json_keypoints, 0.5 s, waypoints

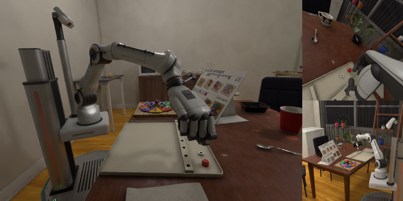R 475 -663 64, 0 0 -100, 15 -99 0, 13, tips 24 42 155, 25 91 156, 9 62 106, -14 57 94, -30 55 84. Base. Camera 214 -1045 336, 27 93 -26, 96 -29 -4
{"arm": {"points": [474.3, -663.0, 183.5, 472.1, -646.8, 63.5, 477.2, -679.6, 63.6], "thumb": [24.2, 42.0, 154.7], "index": [24.7, 91.4, 156.3], "middle": [8.8, 61.5, 105.5], "ring": [-13.9, 57.2, 93.8], "little": [-29.9, 55.1, 84.4]}, "base": [0.0, 0.0, 0.000]}

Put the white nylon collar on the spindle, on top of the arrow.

{"arm": {"points": [499.6, -664.0, 152.1, 497.4, -647.7, 32.1, 502.5, -680.7, 32.2], "thumb": [24.3, 41.9, 154.8], "index": [24.7, 92.0, 156.6], "middle": [8.7, 61.7, 105.8], "ring": [-13.9, 57.2, 93.7], "little": [-29.5, 55.1, 84.5]}}
